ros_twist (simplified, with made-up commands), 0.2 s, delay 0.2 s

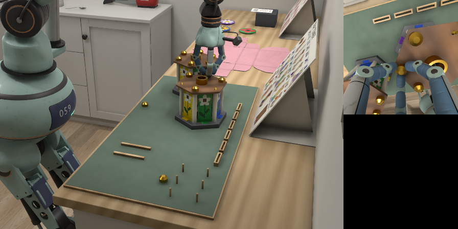R 493 182 146, 0 0 -100, -68 -73 0, 18, tips 0 -16 146, 15 9 147, -15 9 146. Base. Camera 767 -1017 634, -28 84 -46, 95 32 0

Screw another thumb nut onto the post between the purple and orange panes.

twist: {linear: {x: 0.001, y: 0.000, z: 0.002}, angular: {x: 0.01, y: 0.00, z: -0.02}}
gripper: {position: 0.025}
thumb: {thumb_x: 0.000, thumb_y: 0.000, thumb_z: 0.000}
index: {index_x: 0.000, index_y: 0.000, index_z: 0.000}
middle: {middle_x: 0.000, middle_y: 0.000, middle_z: 0.000}
cmd_vel: {linear: {x: 0.000, y: 0.000}, angular: {z: 0.00}}
